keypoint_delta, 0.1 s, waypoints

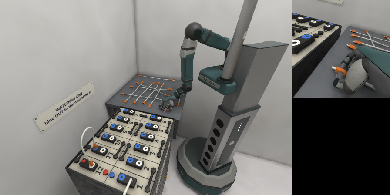R 133 642 808, -20 87 -45, -91 0 41, 2, tips 18 33 106, 19 56 107, 6 43 71. Base. Camera 1479, 0 54 84, 100 1 0

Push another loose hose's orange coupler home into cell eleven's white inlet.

R501496500494500502502500498t503525484i505476481m500500498 B500500500
